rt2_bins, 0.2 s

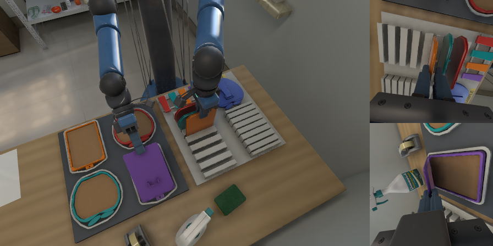R 628 -217 132, 78 12 -62, -61 -8 -79, 5. L 574 13 176, 0 0 -100, -99 -14 0, 13. Base. Camera 901 -142 741, -47 14 -87, 29 96 0

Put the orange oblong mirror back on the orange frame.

0 128 128 128 128 128 128 158 128 128 128 128 128 128 255 128 128 128
